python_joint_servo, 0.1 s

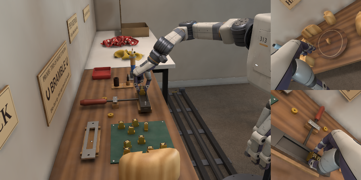R joints 64 76 -71 123 -132 70 -115, 506 -339 65, 0 0 -100, 98 -21 0, 7, tips 15 30 124, 16 60 125, 7 45 62, -10 43 56, -22 42 51. L joints 55 72 -18 113 74 -97 28, 490 400 271, 0 0 -100, -100 0 0, 96, tips 15 12 123, 21 -106 124, 4 -106 125, -13 -107 122, -28 -104 102. Torso joints 594. Base. Camera 818 654 539, -25 -87 -42, -96 29 -3
right.servo_j([1.115, 1.319, -1.242, 2.141, -2.301, 1.216, -2.011])
right.gripper.move(0.007)
right.move_thumb(0.015, 0.030, 0.124)
right.move_index(0.016, 0.060, 0.125)
right.move_middle(0.007, 0.045, 0.062)
right.move_ring(-0.010, 0.043, 0.056)
right.move_little(-0.022, 0.042, 0.051)
left.servo_j([0.955, 1.252, -0.322, 1.972, 1.292, -1.690, 0.484])
left.gripper.move(0.096)
left.move_thumb(0.015, 0.012, 0.123)
left.move_index(0.021, -0.106, 0.124)
left.move_middle(0.004, -0.106, 0.125)
left.move_ring(-0.013, -0.107, 0.122)
left.move_little(-0.028, -0.104, 0.102)
torso.move(0.594)
base.move(0.000, 0.000, 0.000)

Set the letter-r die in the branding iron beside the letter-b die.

right.servo_j([1.115, 1.319, -1.242, 2.141, -2.300, 1.216, -2.012])
right.gripper.move(0.000)
right.move_ring(-0.010, 0.043, 0.055)
